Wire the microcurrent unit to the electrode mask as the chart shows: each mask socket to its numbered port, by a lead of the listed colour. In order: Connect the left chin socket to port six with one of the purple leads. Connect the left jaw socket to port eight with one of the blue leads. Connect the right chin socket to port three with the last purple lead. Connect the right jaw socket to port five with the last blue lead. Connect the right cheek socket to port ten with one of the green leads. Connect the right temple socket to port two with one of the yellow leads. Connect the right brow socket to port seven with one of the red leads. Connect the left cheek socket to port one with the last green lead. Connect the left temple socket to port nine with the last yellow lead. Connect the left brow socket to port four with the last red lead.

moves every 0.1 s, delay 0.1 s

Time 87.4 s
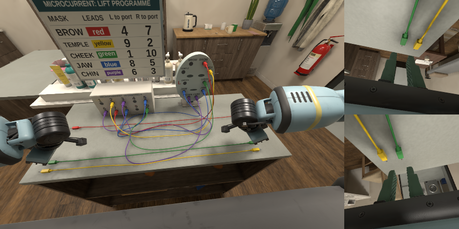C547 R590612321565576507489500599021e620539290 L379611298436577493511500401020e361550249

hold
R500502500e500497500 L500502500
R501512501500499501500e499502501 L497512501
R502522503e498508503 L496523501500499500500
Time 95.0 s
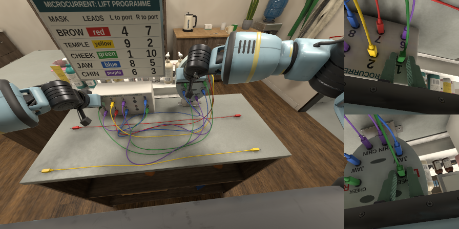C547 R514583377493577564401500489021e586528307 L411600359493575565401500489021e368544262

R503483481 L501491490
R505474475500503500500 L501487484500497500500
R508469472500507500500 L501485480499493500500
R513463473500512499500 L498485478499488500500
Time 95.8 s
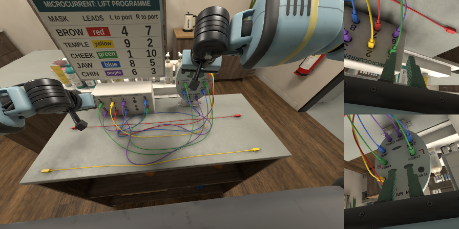C547 R524558357510576564401499516021e593511299 L409590342476576561407500463021e365540256

R540504471500519499500 L484502469499481500500e496501493
R543516472499519500500 L482506470499481500500e496501492
R543521473499520500500 L481507471500481500500
R542525474499520500500 L481509471499481500500
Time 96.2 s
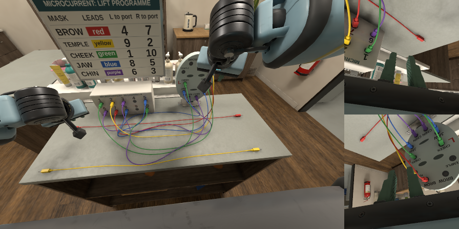C547 R541560345527576559410499543021e602511294 L402592328460576551422500438021e363541253

R540527474499520500500 L480510471499481500500
R539527474500519500500 L481509472500481500500
R538530475500519499500e515506492 L481511471499481500500
R536533476499519499500e511504493 L482512471499481500500
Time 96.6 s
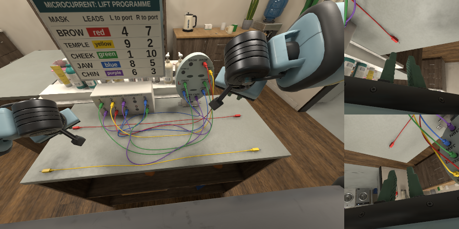C547 R558572334543576548426499567021e610516291 L394596316447576538442501418021e361544249

R533535477499519500500e511511496 L482513472500481500500
R530538478500519500500e511516499 L483514473500481500500
R529540479500519500500 L484516474499481500500
R527541480499519500500 L484518474499481500500
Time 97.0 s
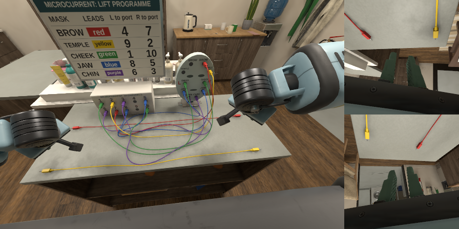C547 R573587324555576534448500585021e615522290 L386602303439577521468500405021e359547245

R526540481499519500500 L485517476500481500500
R525540482500519500500 L487516478500482500500e499503496
R523538483500519500500 L490514481499482500500
R518529486500516500500 L493509486499484500500
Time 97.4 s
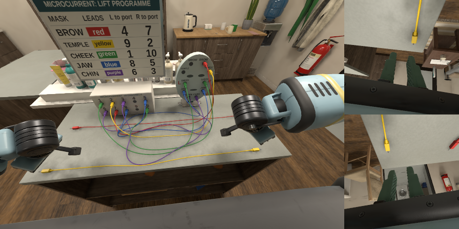C547 R584605315562576517474500597021e619533290 L380609293436577503495500400021e358548242

R512519490500512500500 L495506491500488500500
R505510495500506501500 L498504495500493500500
hold
R500500500500500500500 L500500500
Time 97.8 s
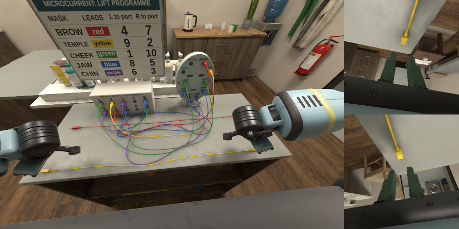C547 R589612312564577507489500599021e620536289 L378611289436577493511500401021e358549242

hold
R500502500 L499502500
R502512501 L498512501
R505522502 L497523501
R504524502 L497524501
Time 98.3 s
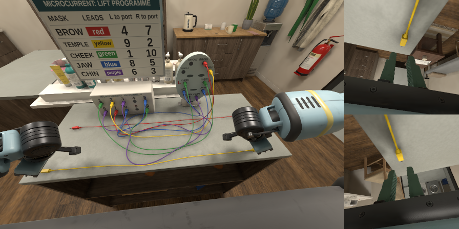C547 R589615312564576507489500599021e620538290 L378615289436577493511499401021e359551243

R501519501 L499519501501500500500
R500511500 L500510500
L500503499
hold
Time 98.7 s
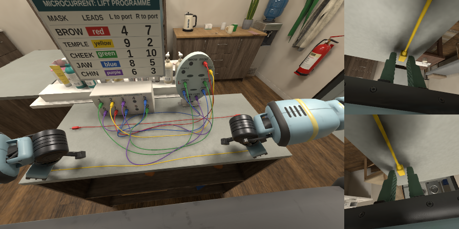C547 R590622312564576507489500599021e619541291 L377622290436577493511500401021e359553244

R500500500500500500479 L500500500500500500479
hold
hold
hold
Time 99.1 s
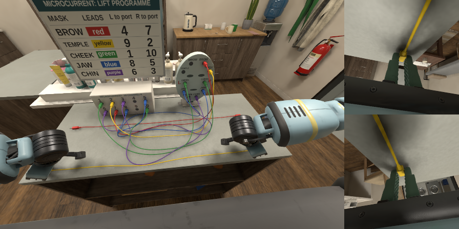C547 R590622312564576507489500599011e619541291 L377622289436577493511500401011e359553244

hold
hold
R496489503500499500500 L503492503500501500500
R491476507500497500500 L507483506500503500500
R486465511500491500500 L511473510500508500500e501489504
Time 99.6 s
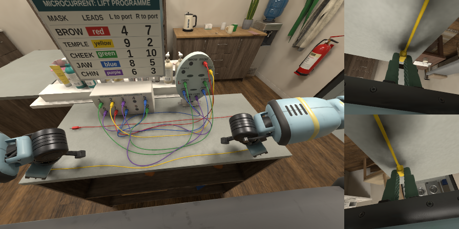C547 R588617314564577509487500599011e619539291 L379618291436577494509500400011e359552244

R483459513500486500500 L514467514500514500500e502486505
R481456515500483500500 L518466518500517501500
R479456516500482499500 L523470520500518501500
R478456517500482499500 L528476523500518500500
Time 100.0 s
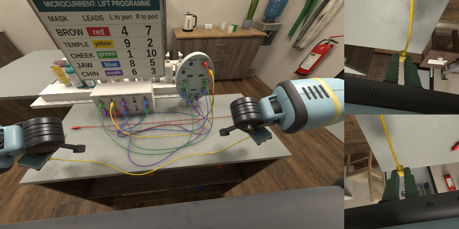C547 R580599320560576524463500593011e617529290 L387604298436576510485500401011e360547248

R477456517500482500500 L531482526500518500500
R477457516500482500500e494475496 L533487527500519500500e515490526
R477458516500482500500 L534489527500518500500
R476457516500482500500 L535489527500518500500
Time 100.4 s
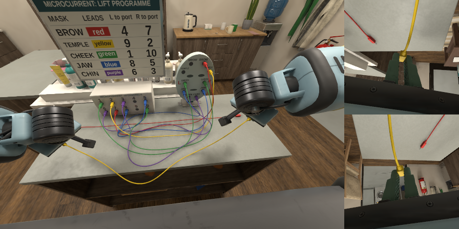C547 R570580328551577539439500580011e614519289 L401598310441576527459500409011e366543259

R476457516500481500500 L536491527500519500500
R476458516501481500500 L536493527500519500500
R474459517501482500500e492481496 L536495527500518500500e517493522
R469464520500482500500e487482500 L537497527501518499500e517493520
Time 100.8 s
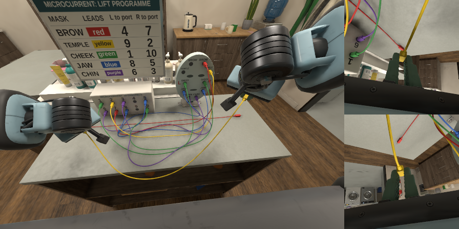C547 R559562335539576552420500560011e612511287 L417594322450576542435499424011e373541269

R464470522500482500500 L537498527501518499500e517496518
R460480525501482500500 L536499526500519500500e517498517
R457488527501481500500 L537500526500519500500e517498516
R455496528500481500500 L537501526500518500500e518500516
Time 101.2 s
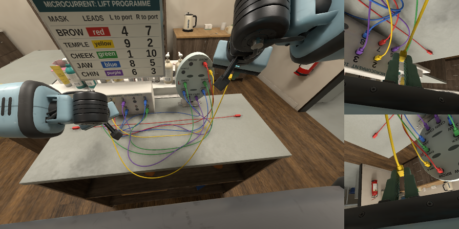C547 R541552345523576560406501535011e603507291 L433594333464576554417499445011e381539277

R454498528500481500500 L536500527500518499500e515500513
R455502528500481500500 L532505527500519499500e514502511
R458503528501482501500 L527509528501519500500
R464506529501482501500 L521513527501519500500
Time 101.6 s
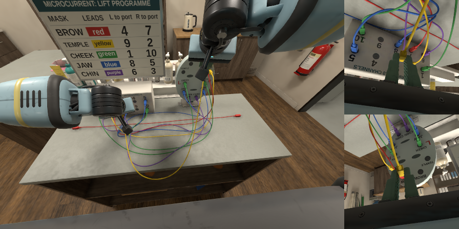C547 R522552357506576564400501508011e592508297 L447596346480576562405499470011e388540282

R471510529500483500500 L515515525500517500500
R480510525500487500500 L509513520500512499500
R488509518501493501500 L505509514500507499500
R495505509501497501500 L502505507
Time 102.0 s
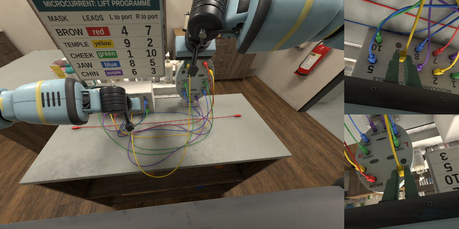C547 R512556367493576564401500489011e587513302 L452601354492576565401500488011e389543283

R499502503500499500500
hold
hold
R500503500 L500502500
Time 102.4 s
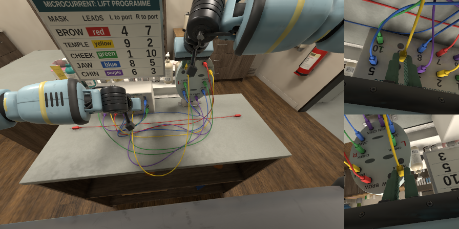C547 R512556368493576564401500488011e587514302 L452601355493576565401500489011e389544284

R500512500 L501511501
R500522502 L501521502e504509503
R500527505 L501528503e504512503
R500526507 L500527506e505513503
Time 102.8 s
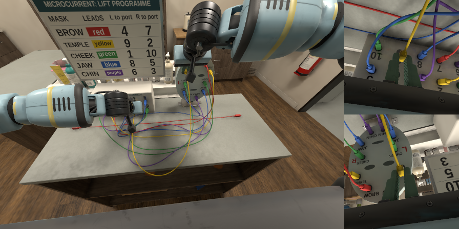C547 R512564369493576564401500488011e587517304 L452609356492576565401500489011e390547285

R499517509 L499517509
R499506512 L499506511
R499501512 L499501511
R499500511 L499501511
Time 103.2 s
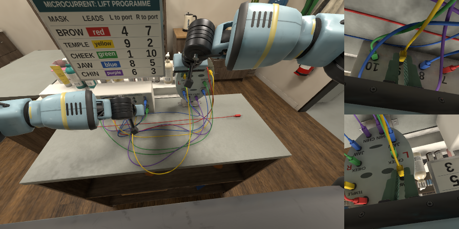C547 R511569374493576564401500488011e585520305 L452614360492576565401500489011e392550286

R499499510 L499500511
R499500512 L499500513
R498500514 L499501514
R498500514 L499501514
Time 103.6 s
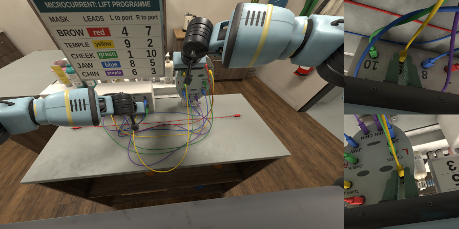C547 R511569378493577563401501489011e582521307 L451614364492577564401499488011e394551288

R498500514 L499501513
hold
hold
R499500509
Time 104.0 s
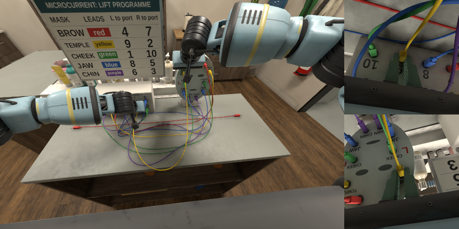C547 R511569379494578563401501489011e581521308 L451614365492577564401499488011e394551289

R499500503 L500500503
R500500498 L500500499
R500500497 L500500498
L500500498
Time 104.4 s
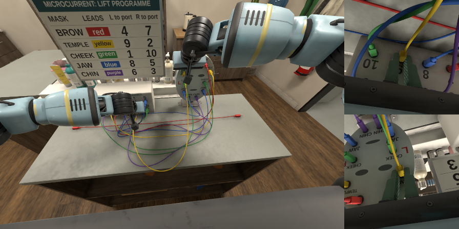C547 R511569377493576564401500489011e583521306 L451614364492576565401500489011e393551286

hold
hold
R500500499500500500510 L500500499500500500510
L500500500
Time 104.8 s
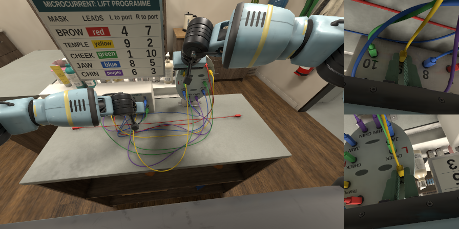C547 R511569377493576564401500488017e583521306 L451614364493576565401500489016e393551287

L500499499e501496501
R500498497 L500498498
R501492490 L501494492
R503484481e509486493 L501488485
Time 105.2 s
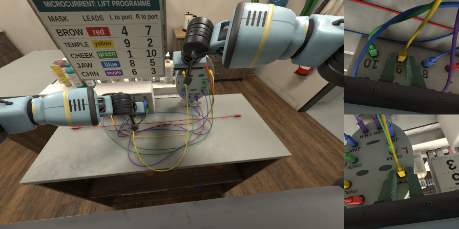C547 R511567375493576564401500488021e584520305 L452613362493576565401500489021e393549286

R508476473500503500500 L500480478500498500500
R516472471500506500500 L497475474500494500500
R529478474499510500500 L489474475499489500500
R541485481499514500500 L480471478499485500500
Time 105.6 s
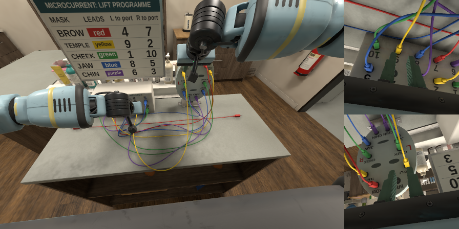C547 R518557365498576565400500497021e591513301 L450603353487576564402500480021e389545284

R548501490499517500500 L470476482500483501500e488485491
R550517497500517500500e524505490 L462485485500482501500e484489488
R550525501500517500500 L457495490499482500500e483497486
R549525502500517500500 L454500494500482500500e483501485
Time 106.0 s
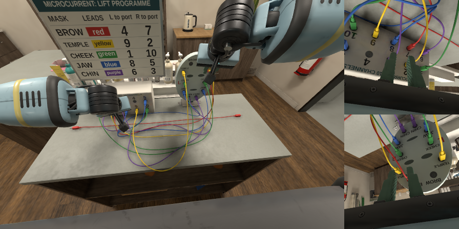C547 R540561362514576564402500522021e602514295 L434595345471576558410500456021e382540278

R547530502499517500500 L453507496500483500500e483504485
R545532502499517500500 L454509496499483500500e485505486
R542534501500517500500 L455508496499483500500e487505487
R539536501500517500500 L456509496500483500500e489505488
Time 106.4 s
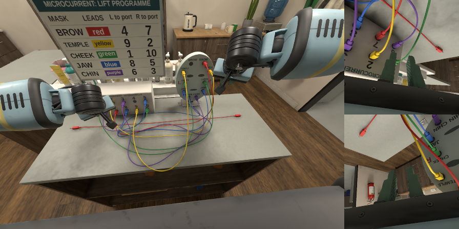C547 R559575362529576558411499546021e610521293 L414598343458576549424500435021e376542272

R537541500499517500500 L455513496500483500500e490506489
R534541501500516500500 L456512497500483500500
R533544500500516500500 L457515497500483500500
R530543500500517500500 L459516497500483501500
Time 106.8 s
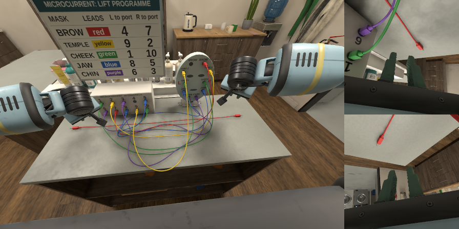C547 R575593362542577548425500566021e613530294 L395604342447577536444500417021e372545267

R529543500500517500500 L461516497500483501500
R527541500500516500500 L464515497500483500500e499505499
R521531499500513500500 L473511498500486500500
R514521499500511500500 L483507498500489500500
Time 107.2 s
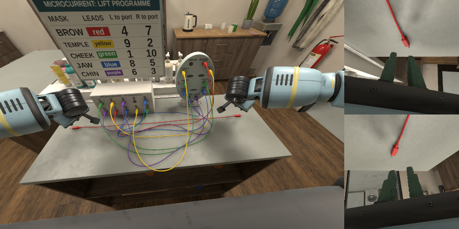C547 R586610362553577537443500582021e612538296 L380610340440577522465500406021e371548266

R507511499 L492504499500493500500
hold
R500500500500500500500 L500500500
hold
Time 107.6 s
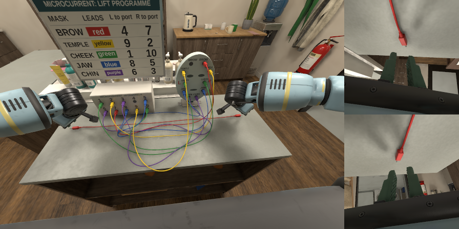C547 R588613362555577534447500585021e612539297 L378611340438577518471500404021e371549267

R500502500500500500508 L500502500500501500508
R503511503500502500500 L500512503
R506522505499504500500 L500522505
R504524504 L500524504
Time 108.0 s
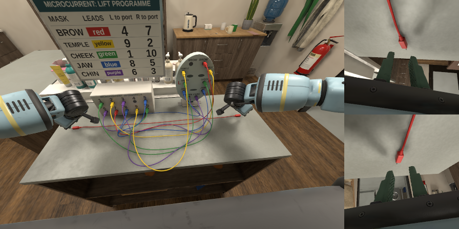C547 R589618363556577532450500587029e610542298 L378617341439577519471500404029e372551268

R501519501 L501519502
R500510500 L500510499
L500503499
hold
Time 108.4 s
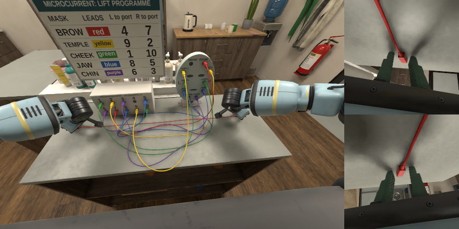C547 R590623363556577531450501587029e609545299 L378622341439577519470500404029e373554269

R500500500500500500471
hold
hold
hold
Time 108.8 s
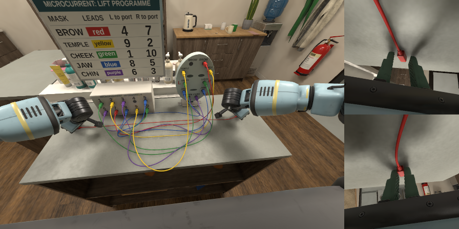C547 R590623363556577531450501587011e609545299 L378622341439577519470500405029e373554269

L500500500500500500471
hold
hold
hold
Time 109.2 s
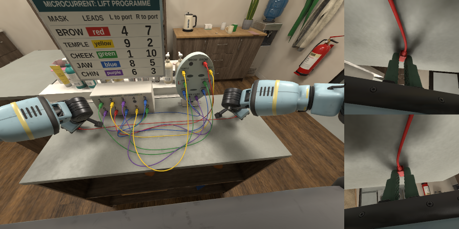C547 R590623363556577531450500587011e609545299 L378622341439577519470500405011e373554269

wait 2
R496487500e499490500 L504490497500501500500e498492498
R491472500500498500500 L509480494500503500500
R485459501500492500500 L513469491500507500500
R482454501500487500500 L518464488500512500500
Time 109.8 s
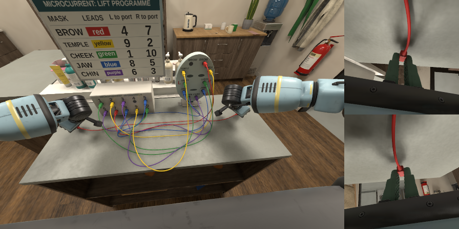C547 R587615364555577533448500585011e610539298 L380616340439577521467500406011e371550266

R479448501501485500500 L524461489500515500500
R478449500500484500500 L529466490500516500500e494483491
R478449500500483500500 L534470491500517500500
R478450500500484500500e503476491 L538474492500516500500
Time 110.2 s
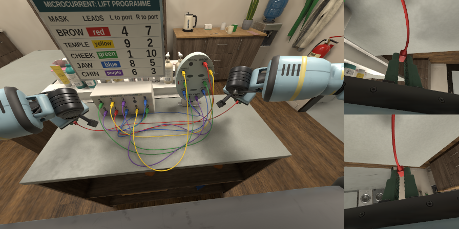C547 R578593364545577545429500571011e613529294 L392600335446576535446501416011e368543262

R478450499500484499500e502476490 L541476493500516500500e502495503
R477449499500483499500e502478490 L543478495500517500500e507489508
R478449499500483500500e501481491 L544482498500516500500e510486512
R477450498500484500500e499482492 L545486502500516500500e514489516
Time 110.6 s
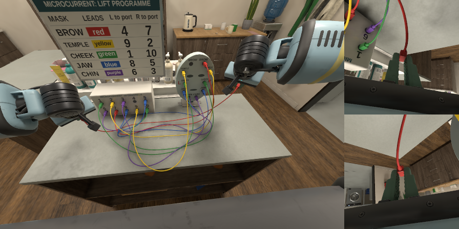C547 R568570364533576555414500551011e614519290 L410590333456576548427500432011e371538265

R474452498500484500500e496482494 L547491506499516500500e516493519
R468456498500484500500e492482497 L547495509500516500500e519495521
R459465497500484500500e486484502 L548497512500517500500e521497521
R451476495500483500500e481487507 L547499515500517500500e521498521
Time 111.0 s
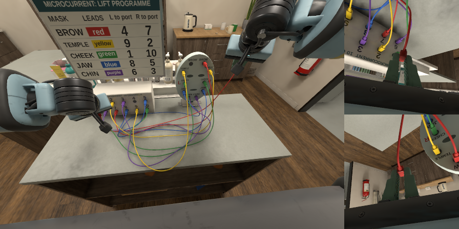C547 R555550363518577562404500529011e610512289 L430586335468576557413500451011e379536274

R446487495500483500500e478490510 L543501519500517500500e521500519
R446496496500484500500e477494512 L537502523501516499500e518501515
R449500504501484500500e476498514 L528501529501517499500
R456503513500484501500e478504515 L517503530500516500500
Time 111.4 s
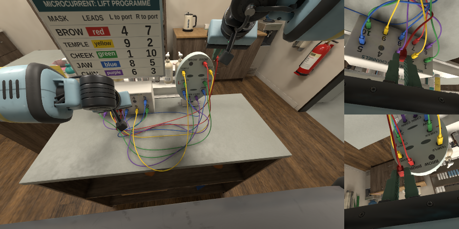C547 R532545361503576564400501504011e599509294 L448586345483576563403500475011e387536281

R469503519500488501500e482504512 L510502527500511500500
R482503518501494501500 L506502520500506499500
R493502511501498500500 L503501510
R498500503500499500500 L500500503501501500500
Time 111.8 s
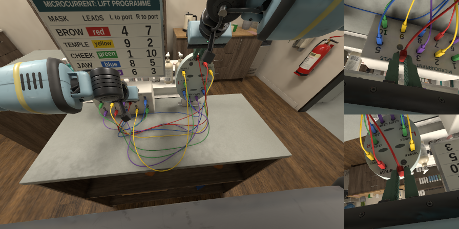C547 R520547368493576564401500489011e593510298 L452588355493576564401500489011e389537283

hold
hold
hold
hold
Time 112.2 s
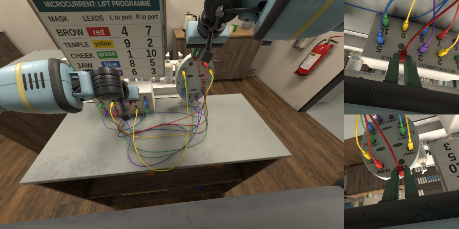C547 R520547368493576564401500489011e593510298 L452587355493575565401500489011e388537283

hold
hold
R500501500 L500502500
R500511501 L500511501
R500522503 L500522502
